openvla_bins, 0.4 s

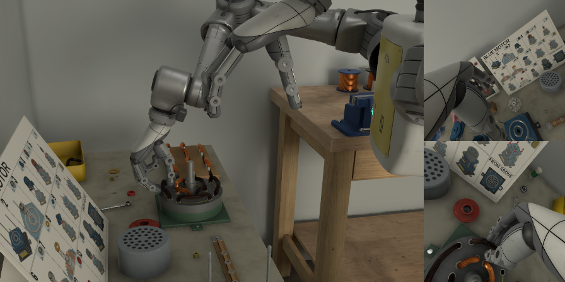R -115 99 1138, 35 85 39, -92 40 -4, 16, tips 16 35 134, 25 66 136, 7 67 135, -11 43 72. L 59 -55 694, 0 94 35, 97 -8 22, 104, tips 9 10 133, 25 -112 135, 6 -113 135, -11 -113 131. Base. Camera 566, 0 -94 -35

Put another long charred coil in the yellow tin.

128 129 128 128 128 128 0 129 132 128 128 122 128 128 123 128 128 128 128 128 128 128 128 128 128 255 128 128 128 128 128 128 128 128 128 128 128 128 128 128 128
